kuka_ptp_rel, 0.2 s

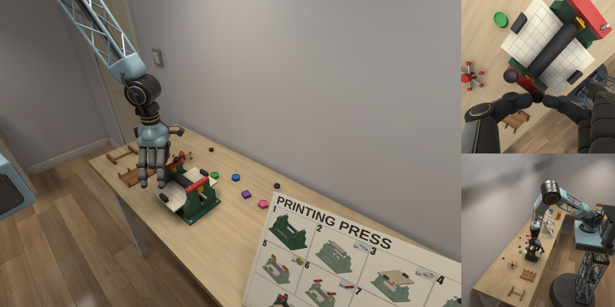R joints -39 54 -32 127 83 26 86, 534 85 143, 0 0 -100, -86 -51 0, 16, tips 0 -21 158, 30 95 176, 0 18 160, -30 96 176. Torso joints 751. Base. Camera 148 -519 640, 66 50 -56, 58 -81 -3

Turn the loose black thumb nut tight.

PTP_REL {A1 -1.30, A2 0.62, A3 -1.35, A4 -0.03, A5 0.58, A6 1.28, A7 17.63}
GRIP(1.1)
